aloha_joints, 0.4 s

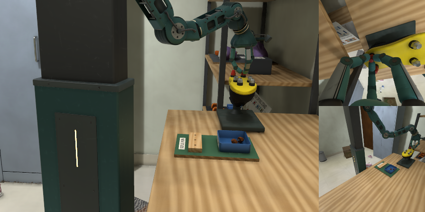R joints 43 29 83 6 -67 171, 485 -367 1014, 8 -7 -99, -82 56 -11, 9, tips 0 -14 152, 10 6 152, -12 7 152. Torso joints 814. Base. Camera -880 -432 1207, 93 28 -25, 29 -96 1
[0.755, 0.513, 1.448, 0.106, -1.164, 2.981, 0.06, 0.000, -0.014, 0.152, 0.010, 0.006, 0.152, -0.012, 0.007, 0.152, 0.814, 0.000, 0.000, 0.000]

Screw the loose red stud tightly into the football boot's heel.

[0.807, 0.549, 1.390, 0.375, -1.249, 2.567, 0.10, 0.000, -0.017, 0.152, 0.013, 0.007, 0.152, -0.014, 0.008, 0.151, 0.814, 0.000, 0.000, 0.000]
